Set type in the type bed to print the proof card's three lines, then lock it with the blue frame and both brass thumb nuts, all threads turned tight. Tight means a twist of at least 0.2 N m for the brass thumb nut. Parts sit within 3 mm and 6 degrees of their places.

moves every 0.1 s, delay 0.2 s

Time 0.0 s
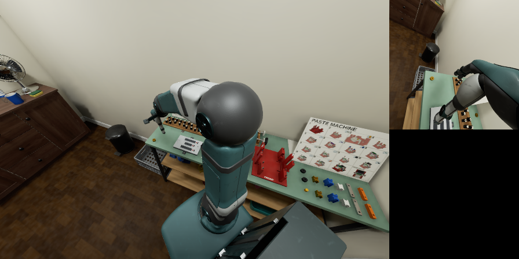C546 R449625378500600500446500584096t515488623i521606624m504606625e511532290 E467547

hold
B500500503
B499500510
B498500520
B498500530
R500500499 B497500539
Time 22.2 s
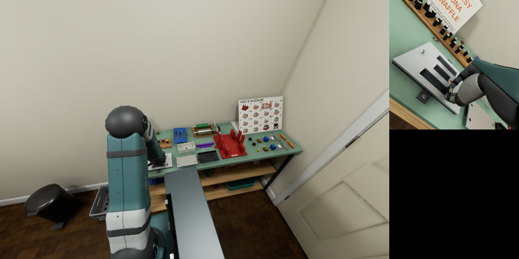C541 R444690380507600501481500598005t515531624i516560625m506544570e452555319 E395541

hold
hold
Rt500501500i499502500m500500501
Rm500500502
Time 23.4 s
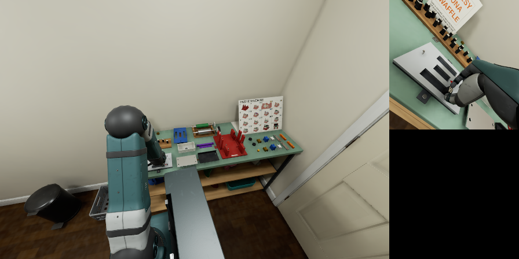C541 R444686380507600501481500598010t515529624i515564625m506544574e452552316 E395541

R457497527500499505500
R456499527499499506500
R455499526499499506500
R455500527500500506500
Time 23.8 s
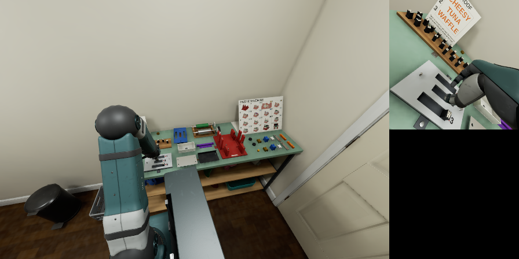C541 R429682389501600501479499598011t515528624i515565625m506544574e446554318 E395541

R455500527500500506500
R455500527499500505500
R455500527499501505500
R455500527499501506500
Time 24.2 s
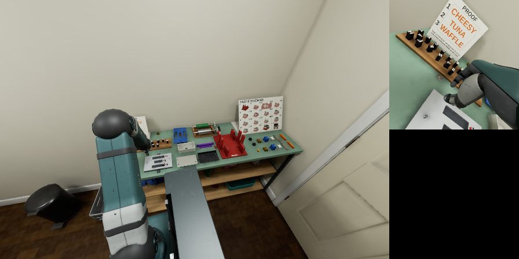C541 R410682401493600499479499598011t515528624i515565625m506544574e438561323 E395541

R455500527499502506500
R456500526499502506500
R460500525500502505500
R465500521500502504500
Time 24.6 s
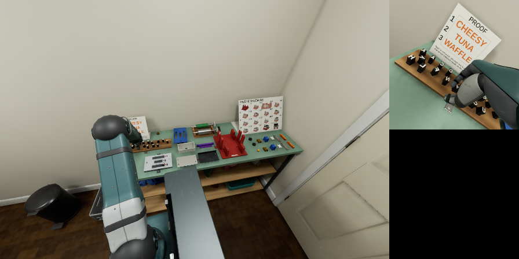C541 R390682413485599497481500598011t515528624i515565625m506544574e430571329 E395541

R475499515500501503500
R485499509500501502500
R493500504
hold
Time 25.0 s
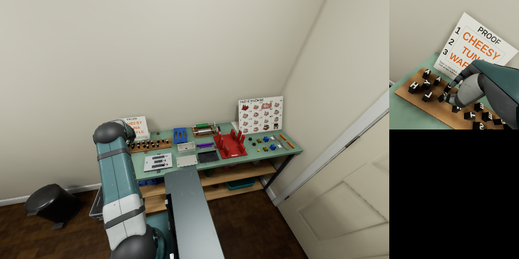C541 R377682422480598496483500599011t515528624i515565625m506544574e425579332 E395541

hold
R500500500
R499500500
R493501502500499500500
R486501504
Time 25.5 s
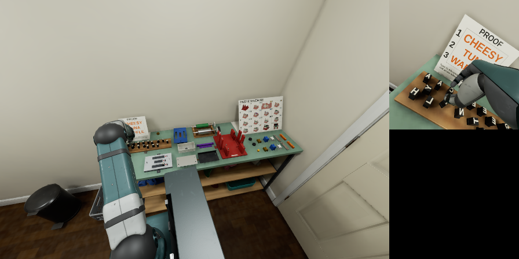C541 R375682422479598496484500599011t515528624i515565625m506544574e425580332 E395541

R483503505500498500500
R483504505
R489507503
R495509502
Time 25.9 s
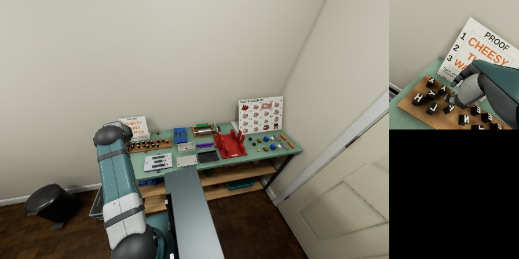C541 R370684424479598496481500598011t515528624i515565625m506544574e422585333 E395541

R499509500
R500507500501500500500
R500505500
R500502500500500500500
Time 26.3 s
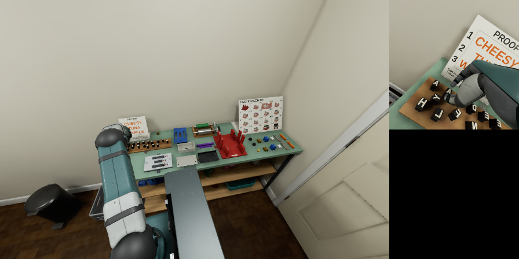C541 R367687425479598496481500598011t515528624i515565625m506544574e421588334 E395541

hold
Rt500505500i500495500
hold
Rt500505500i500495500
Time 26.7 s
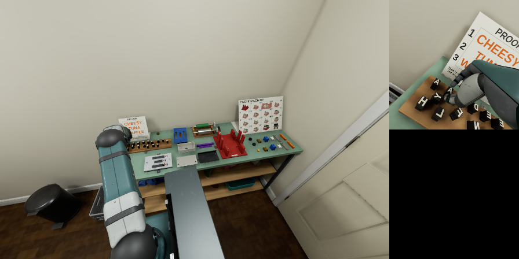C541 R367688425479598496481500598010t515529624i515565625m506544574e421588334 E395541

Rt500504500i501495500
Rt500501500i500498500
Rt500502499i500497499m500500498
Rt501505499i501495499m500500497
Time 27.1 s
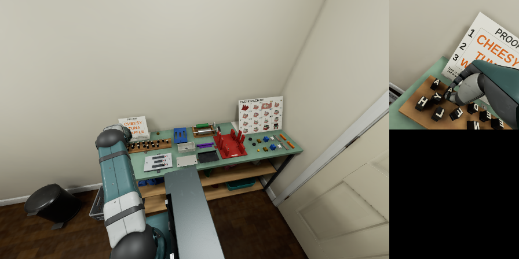C541 R367688425479598496481500598005t515532625i516560626m506544574e421588334 E395541

Rm500500497
Rm500500497
hold
hold
R500501500
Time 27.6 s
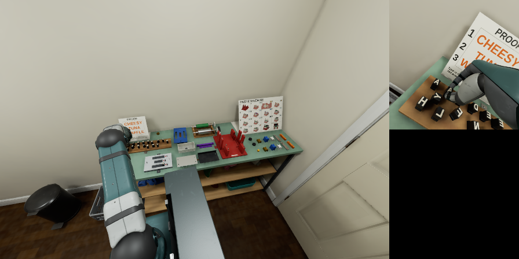C541 R367688425479598496481500598004t515533625i516560626m507544570e421588334 E395541

R499502500
R499502500501497497500
R499501500501493495500
R499501499502490493500
R498502499502489492500
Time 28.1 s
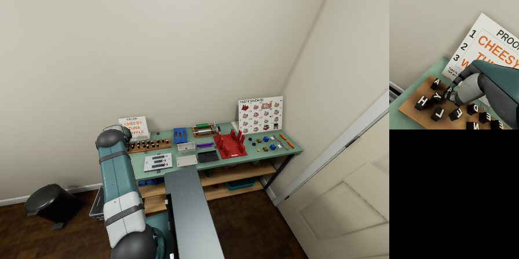C541 R367688425483598496476500597004t515533625i516560626m507544570e421589334 E395541

R498502499502488492500
R498502499503488492500
R498502499503488492500
R499502499503489493500
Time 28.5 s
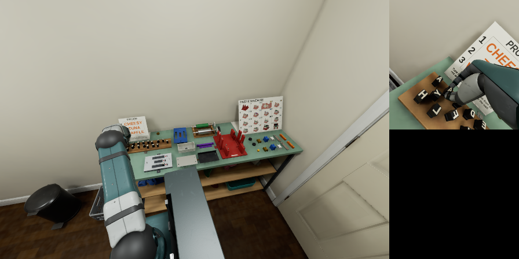C541 R367688425495600498459500591004t516533625i516560626m507544570e420590334 E395541

R499502499503491495500
R499502499502493496500
hold
R500502500500499499500
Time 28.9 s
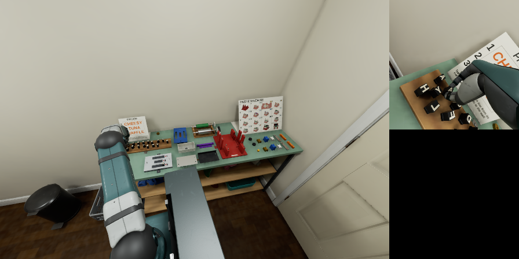C541 R367688425504600502447500585004t516533625i516560626m507544570e419590334 E395541

hold
R501500500
R501490500
R503480499
R516478492501502500500
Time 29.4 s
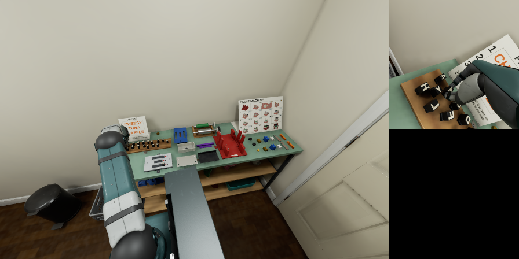C541 R367688425505600502446501584004t516533625i516560626m507544570e419589334 E395541

R530482484500503500500
R540490479500504500500
R545497477500505500500
R547500477499506500500
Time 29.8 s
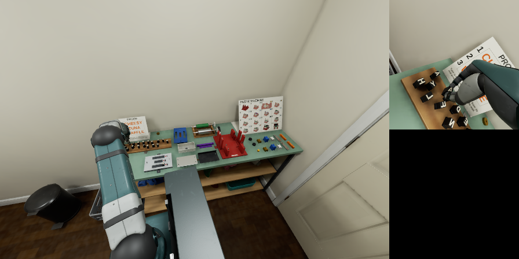C541 R376680420505600503449500586004t516533625i516560626m507544570e425576329 E395541

R547500477499506500500
R547500477500506500500
R547501477500506499500
R548501477499507499500
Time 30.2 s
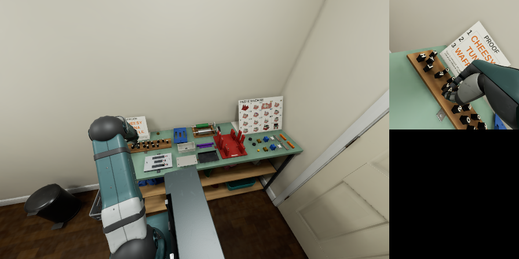C541 R396679409504600503457499590004t516533625i516560626m507544570e434564324 E395541

R548500477499507500500
R548500477499507500500
R547501477499508499500
R545503479500508500500
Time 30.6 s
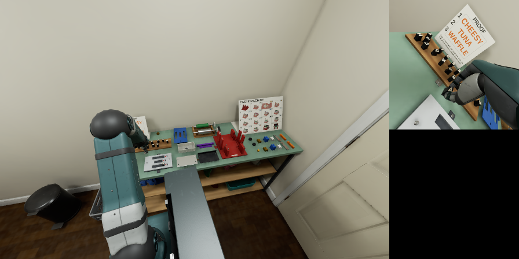C541 R416680399505600502467499594004t516533625i516560626m507544570e442556320 E395541

R540504481500507500500
R531504486499506499500
R521504491499504499500
R511503495
